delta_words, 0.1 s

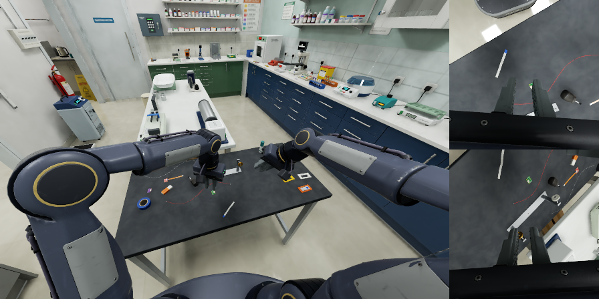R 138 433 411, -46 81 35, -82 -54 16, 16. L -56 501 372, -1 100 -1, -96 -1 29, 22. Base. Camera 1540, 0 64 77, 100 0 0

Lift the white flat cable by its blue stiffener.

R left 1 down 22 away 5 tipaway 4 cw 6 tipleft 9 L right 43 down 45 away 12 cw 6 B500500500
